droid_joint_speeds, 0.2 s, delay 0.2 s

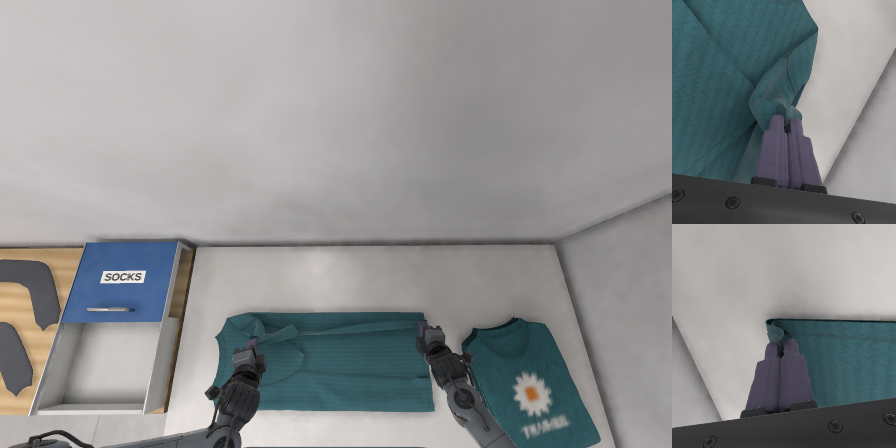R joints -37 25 -20 94 11 -24 -65, 234 -278 50, 53 1 -85, -85 -1 -53, 4. L joints -8 45 -86 106 65 -49 -42, 181 244 115, 52 16 -84, 81 21 54, 4. Torso joints 697. Base. Head 0 69. Camera 216 0 1004, 36 0 -93, 0 -100 0

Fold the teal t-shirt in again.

[-0.01, -0.03, -0.03, -0.14, 0.08, 0.24, -0.01, 1.00, -0.15, -0.17, -0.01, -0.35, 0.05, 0.25, 0.36, 1.00, 0.000, 0.000, 0.000, 0.00, 0.00, 0.00]
